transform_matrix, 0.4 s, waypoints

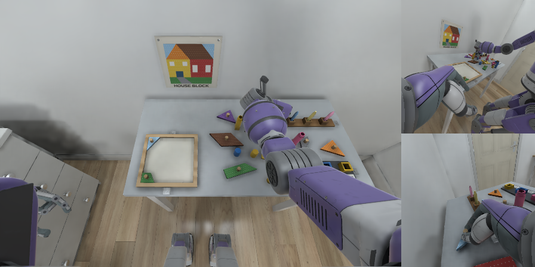R 574 -346 31, 61 -35 -71, -50 -87 0, 2, tips 15 33 125, 16 57 126, 6 44 71, -10 40 62. L 130 354 140, -38 -66 -64, -87 49 1, 27, tips 15 -18 125, 15 -75 126, 7 -44 74, -10 -40 66. Base. Head 0 59. Camera 102 0 592, 52 0 -86, 0 -100 0
right matrix: 0.613 -0.497 0.614 0.574 -0.353 -0.868 -0.350 -0.346 0.707 -0.002 -0.708 0.031; gripper: 0.002; thumb: 0.015 0.033 0.125; index: 0.016 0.057 0.126; middle: 0.006 0.044 0.071; ring: -0.010 0.040 0.062
left matrix: -0.314 -0.869 -0.382 0.130 -0.560 0.495 -0.664 0.354 0.766 0.006 -0.642 0.140; gripper: 0.027; thumb: 0.015 -0.018 0.125; index: 0.015 -0.075 0.126; middle: 0.007 -0.044 0.074; ring: -0.010 -0.040 0.066
base: 0.000 0.000 0.000
head: 0.001 1.029

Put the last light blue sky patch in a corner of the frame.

right matrix: 0.666 -0.336 0.666 0.576 -0.235 -0.942 -0.240 -0.328 0.708 0.003 -0.706 0.050; gripper: 0.000; thumb: 0.016 0.039 0.123; index: 0.017 0.051 0.125; middle: 0.006 0.044 0.068; ring: -0.010 0.041 0.061
left gripper: 0.026; middle: 0.006 -0.044 0.073
